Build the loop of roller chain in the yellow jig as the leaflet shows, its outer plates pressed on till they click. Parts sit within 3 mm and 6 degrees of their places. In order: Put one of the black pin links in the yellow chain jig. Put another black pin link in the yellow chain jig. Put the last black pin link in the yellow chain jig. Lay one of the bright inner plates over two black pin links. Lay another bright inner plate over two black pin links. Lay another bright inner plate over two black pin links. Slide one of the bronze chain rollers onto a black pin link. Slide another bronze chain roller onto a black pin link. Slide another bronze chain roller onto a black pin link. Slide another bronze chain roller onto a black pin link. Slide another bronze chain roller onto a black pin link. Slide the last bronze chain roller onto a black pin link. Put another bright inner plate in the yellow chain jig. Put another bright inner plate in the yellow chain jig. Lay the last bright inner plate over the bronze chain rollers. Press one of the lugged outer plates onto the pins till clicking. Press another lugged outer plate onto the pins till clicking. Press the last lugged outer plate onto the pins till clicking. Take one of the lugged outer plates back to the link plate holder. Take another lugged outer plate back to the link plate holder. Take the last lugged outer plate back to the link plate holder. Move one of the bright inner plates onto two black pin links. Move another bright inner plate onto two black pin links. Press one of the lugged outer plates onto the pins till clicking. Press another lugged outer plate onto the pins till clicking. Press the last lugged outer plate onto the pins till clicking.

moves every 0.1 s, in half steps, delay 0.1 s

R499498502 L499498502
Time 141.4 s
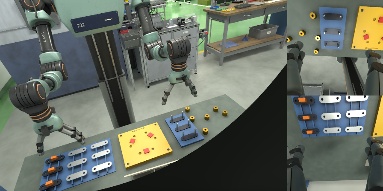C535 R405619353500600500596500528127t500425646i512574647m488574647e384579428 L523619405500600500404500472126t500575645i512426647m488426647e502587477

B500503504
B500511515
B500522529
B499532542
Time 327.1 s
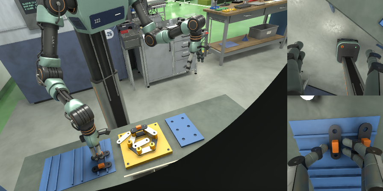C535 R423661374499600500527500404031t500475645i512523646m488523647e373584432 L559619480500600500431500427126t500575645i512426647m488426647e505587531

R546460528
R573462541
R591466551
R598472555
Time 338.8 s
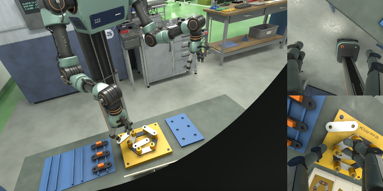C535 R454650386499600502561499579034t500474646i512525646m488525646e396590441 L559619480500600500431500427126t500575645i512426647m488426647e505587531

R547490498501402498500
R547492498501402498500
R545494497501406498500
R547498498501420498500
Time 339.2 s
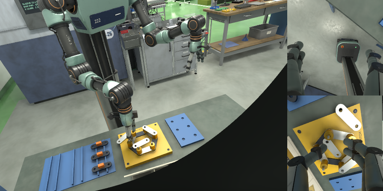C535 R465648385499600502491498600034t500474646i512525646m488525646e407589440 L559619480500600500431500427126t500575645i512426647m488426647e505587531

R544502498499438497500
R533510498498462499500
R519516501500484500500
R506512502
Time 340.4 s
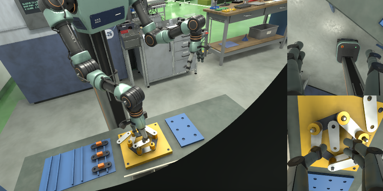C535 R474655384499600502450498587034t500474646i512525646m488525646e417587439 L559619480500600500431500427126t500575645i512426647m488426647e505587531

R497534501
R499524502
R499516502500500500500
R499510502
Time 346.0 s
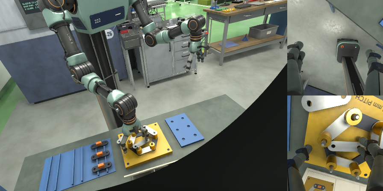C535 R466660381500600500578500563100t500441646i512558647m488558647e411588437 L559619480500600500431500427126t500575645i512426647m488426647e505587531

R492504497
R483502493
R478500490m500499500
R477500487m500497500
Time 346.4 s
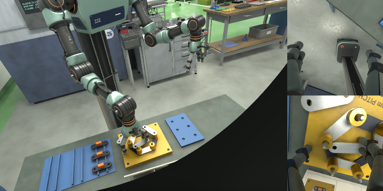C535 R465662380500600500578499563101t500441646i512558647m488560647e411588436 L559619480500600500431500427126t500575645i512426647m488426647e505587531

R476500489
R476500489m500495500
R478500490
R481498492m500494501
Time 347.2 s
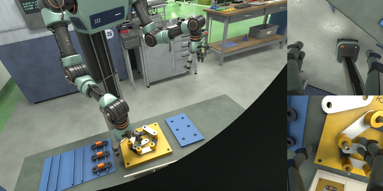C535 R458660376500600500578500563099t500441646i512558647m488556647e405588434 L559619480500600500431500427126t500575645i512426647m488426647e505587531

R532484509
R531492511
R517498507
R505498503
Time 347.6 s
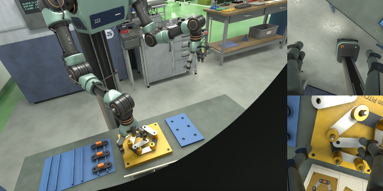C535 R465657378500600500578500563100t500441646i512558647m488557647e410587435 L559619480500600500431500427126t500575645i512426647m488426647e505587531

hold
hold
hold
hold
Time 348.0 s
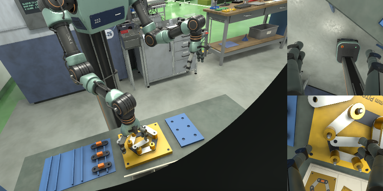C535 R466657378500600500578500563100t500441646i512558647m488557647e411587435 L559619480500600500431500427126t500575645i512426647m488426647e505587531

hold
hold
R499498502
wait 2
R504502493t500492500i500508500m500509500
R510506485
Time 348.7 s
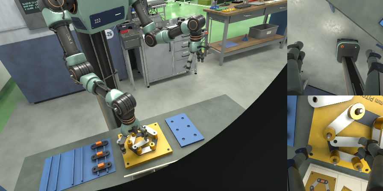C535 R466657378500600500578500563100t500441646i512558647m488557647e411587435 L559619480500600500431500427126t500575645i512426647m488426647e505587531

R508510484m500507500
R505514489
R503514495
R501512498
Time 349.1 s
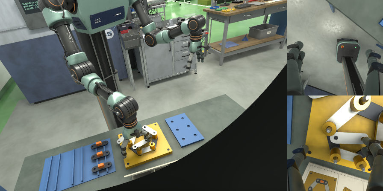C535 R467660375500600500578500563116t500433646i512565647m488566647e414585432 L559619480500600500431500427126t500575645i512426647m488426647e505587531

R499510502
R499506502
R498504503
hold
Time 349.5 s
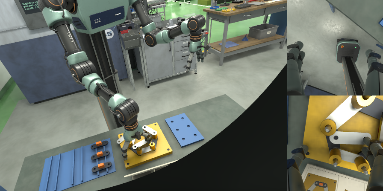C535 R468662374500600500578500563116t500433646i512566647m488566647e415584431 L559619480500600500431500427126t500575645i512426647m488426647e505587531

hold
R496504502i500499500
R493504503
R491504503
R491504503
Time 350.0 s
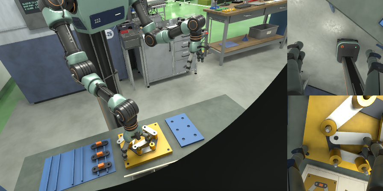C535 R468662374501600501578499563117t500433646i512567646m488567647e415585431 L559619480500600500431500427126t500575645i512426647m488426647e505587531

R488504504
R485504504i500496501
R482502505
R483502503i500493502
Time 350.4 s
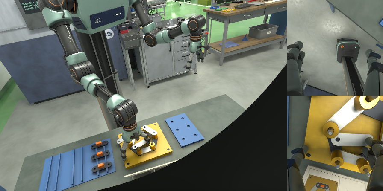C535 R466662374501600501578499563119t500433646i512570645m488567647e413585431 L559619480500600500431500427126t500575645i512426647m488426647e505587531

hold
R492502502i500492502
Ri500491503m500499500
Ri500491503
Ri500490503
R490504501
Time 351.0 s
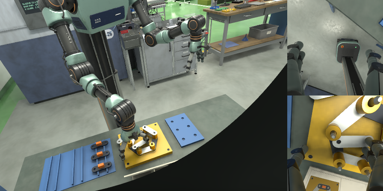C535 R465662375501600501578499563118t500433646i512569646m488566647e412586432 L559619480500600500431500427126t500575645i512426647m488426647e505587531

R487504498i500490503
R485504497i500489503
R484504494
R484504494i500488503m500499500
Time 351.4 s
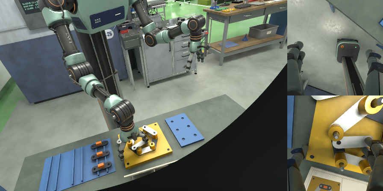C535 R464662374501600501578499563118t500433646i512569646m488566647e411586431 L559619480500600500431500427126t500575645i512426647m488426647e505587531

R483504496
Ri500488503
Ri500488503
hold
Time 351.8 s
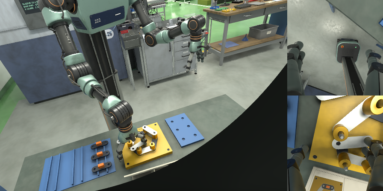C535 R463662373501600501578498563117t500433646i512567646m488566647e410586431 L559619480500600500431500427126t500575645i512426647m488426647e505587531

Ri500487503
R491506499
R488506497
R483504493
R478504490
R478504490i500487502m500501500
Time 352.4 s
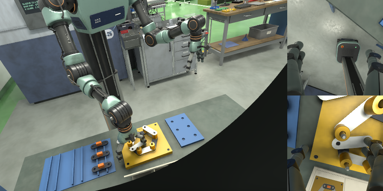C535 R462662373501600501578498563116t500433646i512567647m488565647e410585430 L559619480500600500431500427126t500575645i512426647m488426647e505587531

R479504491
R481504492
R483496496
R490488501
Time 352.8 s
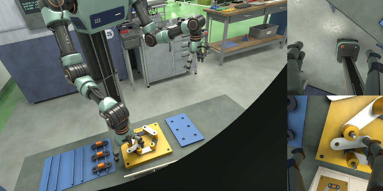C535 R459662371501600501578498563116t500433646i512564647m488566646e408585429 L559619480500600500431500427126t500575645i512426647m488426647e505587531

R502480508i500493502
R513476516i500498501
R523482527i500505500
R529492532499498502500i500509498
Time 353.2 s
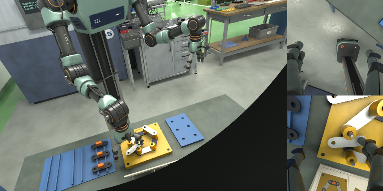C535 R459658372500600500578500563111t500433646i512555649m488566646e407586431 L559619479500600500431500427126t500575645i512426647m488426647e505587531

R526496529i500509498
R519496522500498500500
R508498513i500504499
hold
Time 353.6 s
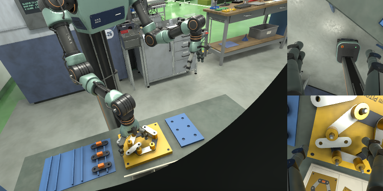C535 R465657377499600500577501564115t500433646i512564647m488566646e411587435 L559619480500600500431500427126t500575645i512426647m488426647e505587531

R499498502
hold
R497500501t500505500i500496500m500495500
R491508496t500506500i500495500
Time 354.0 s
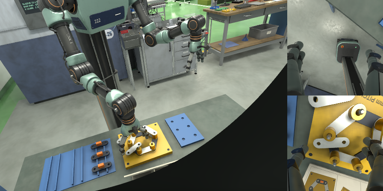C535 R466657378500600500577500564116t500433646i512566647m488566646e411587435 L559619480500600500431500427126t500575645i512426647m488426647e505587531

R487514491i500495500m500495500
R488518492i500495500m500495500
R492518497t500501500i500495500m500495500
R497516501498498499500t500501500
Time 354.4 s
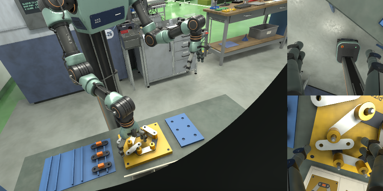C535 R464661376499600500577500564105t500439646i512560647m488561647e411587434 L559619480500600500431500427126t500575645i512426647m488426647e505587531

R499510502t500502500
Rt500499500
R498502503t500503501i500496501m500496501
Rt500508501i500493501m500493501
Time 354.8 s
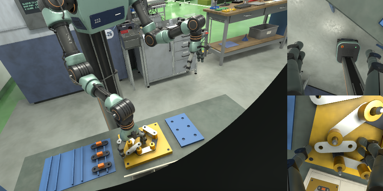C535 R464663376500600500576500565100t500440646i512557646m488557646e411587434 L559619480500600500431500427126t500575645i512426647m488426647e505587531

Rt500511501i500492501m500492501
Rt500508500i500492500m500492500
Rt500509500i500491500m500491500
R496502502t500508500i500491500m500491500
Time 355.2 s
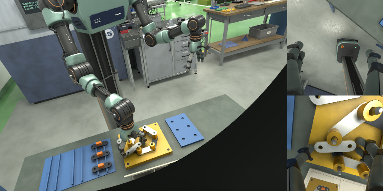C535 R464663376500600500576500565088t500447647i512552647m488551647e411587434 L559619480500600500431500427126t500575645i512426647m488426647e505587531

R497496501t500509500i500491500m500491500
R498486499t500509499i500490500m500491500
R499474497t500511499i500490500m500491500
R500464500i500490500m500491500
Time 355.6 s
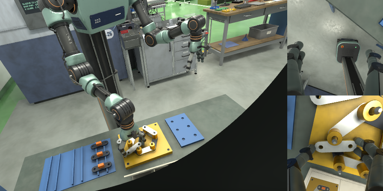C535 R464662376500600500576500565082t500449646i512548647m488548647e411587434 L559619480500600500431500427126t500575645i512426647m488426647e505587531

R499450502t500512500
R502440501500504500500
R524450497500518500500
R546470492500534500500
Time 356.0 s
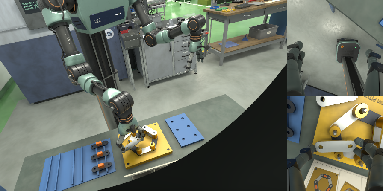C535 R464652376500600499577500564082t500450646i512548647m488547647e409587434 L559619480500600500431500427126t500575645i512426647m488426647e505587531

R554488490502542501500
R552498491500544500500
R538500494500536500500
R524500499500524500500
